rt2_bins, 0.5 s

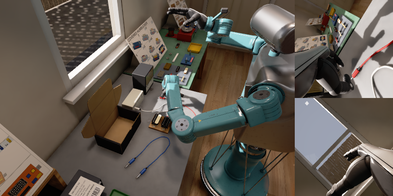R 523 62 1296, 53 84 12, 83 -54 16, 96, tips 15 -12 123, 21 106 124, 4 106 125. L 577 58 823, 37 8 -92, -22 98 0, 14, tips 17 -26 106, 17 -68 108, 7 -44 74. Base. Camera 230 875 1619, 35 -64 -69, -88 -47 -2

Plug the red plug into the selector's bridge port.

0 128 128 128 128 128 128 0 128 128 128 128 128 128 128 128 128 128 128 95 128 128 126 236 128 123 127 128 133 128 128 128 128 128 128 128
